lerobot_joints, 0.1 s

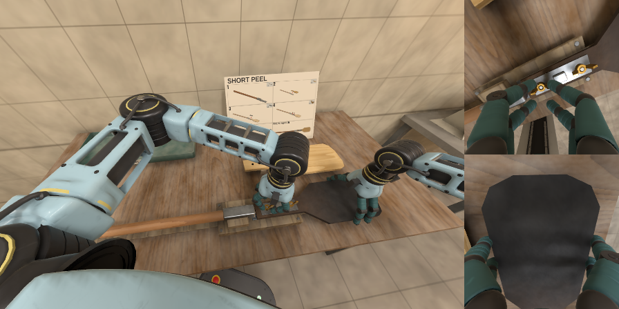R joints 105 58 -120 104 -86 71 18, 468 -279 861, 0 0 -100, -91 -42 0, 112, tips 19 -77 124, 19 76 125, -19 77 125, -19 -77 124. L joints 90 15 -93 110 -91 87 3, 348 -26 911, 0 0 -100, -2 -100 0, 16, tips 18 16 131, 19 -16 131, -19 -16 131, -19 16 131. Torso joints 660. Base. Head 17 49. Camera 128 22 1357, 63 20 -75, 30 -96 0
{"right_j1.pos": 105.0, "right_j2.pos": 57.9, "right_j3.pos": -120.2, "right_j4.pos": 103.8, "right_j5.pos": -86.3, "right_j6.pos": 71.1, "right_j7.pos": 18.1, "right_grip.pos": 100, "right_thumb_x.pos": 18.7, "right_thumb_y.pos": -77.5, "right_thumb_z.pos": 124.0, "right_index_x.pos": 18.6, "right_index_y.pos": 76.4, "right_index_z.pos": 124.8, "right_middle_x.pos": -18.6, "right_middle_y.pos": 76.5, "right_middle_z.pos": 124.7, "right_ring_x.pos": -18.6, "right_ring_y.pos": -77.4, "right_ring_z.pos": 124.4, "left_j1.pos": 90.4, "left_j2.pos": 15.1, "left_j3.pos": -93.1, "left_j4.pos": 109.6, "left_j5.pos": -90.6, "left_j6.pos": 87.0, "left_j7.pos": 3.1, "left_grip.pos": 14, "left_thumb_x.pos": 18.3, "left_thumb_y.pos": 15.9, "left_thumb_z.pos": 130.7, "left_index_x.pos": 18.6, "left_index_y.pos": -16.0, "left_index_z.pos": 130.9, "left_middle_x.pos": -18.6, "left_middle_y.pos": -15.7, "left_middle_z.pos": 131.0, "left_ring_x.pos": -18.6, "left_ring_y.pos": 16.0, "left_ring_z.pos": 131.0, "t1.pos": 660.0, "forward.pos": 0.0, "left.pos": 0.0, "turn_left.pos": 0.0, "pan.pos": 17.3, "tilt.pos": 48.8}

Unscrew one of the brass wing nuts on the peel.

{"right_j1.pos": 104.8, "right_j2.pos": 57.8, "right_j3.pos": -120.3, "right_j4.pos": 103.6, "right_j5.pos": -86.5, "right_j6.pos": 70.8, "right_j7.pos": 18.1, "right_grip.pos": 100, "right_thumb_x.pos": 18.7, "right_thumb_y.pos": -66.6, "right_thumb_z.pos": 128.9, "right_index_x.pos": 18.6, "right_index_y.pos": 56.5, "right_index_z.pos": 132.7, "right_middle_x.pos": -18.6, "right_middle_y.pos": 55.6, "right_middle_z.pos": 132.6, "right_ring_x.pos": -18.6, "right_ring_y.pos": -54.4, "right_ring_z.pos": 133.3, "left_j1.pos": 90.7, "left_j2.pos": 14.9, "left_j3.pos": -93.6, "left_j4.pos": 109.4, "left_j5.pos": -90.4, "left_j6.pos": 86.7, "left_j7.pos": -37.0, "left_grip.pos": 14, "left_thumb_x.pos": 18.4, "left_thumb_y.pos": 15.6, "left_thumb_z.pos": 130.6, "left_index_x.pos": 18.6, "left_index_y.pos": -15.3, "left_index_z.pos": 131.3, "left_middle_x.pos": -18.6, "left_middle_y.pos": -15.3, "left_middle_z.pos": 130.9, "left_ring_x.pos": -18.6, "left_ring_y.pos": 15.7, "left_ring_z.pos": 131.1, "t1.pos": 661.0, "forward.pos": 0.1, "left.pos": 0.0, "turn_left.pos": 0.0, "pan.pos": 17.2, "tilt.pos": 48.8}
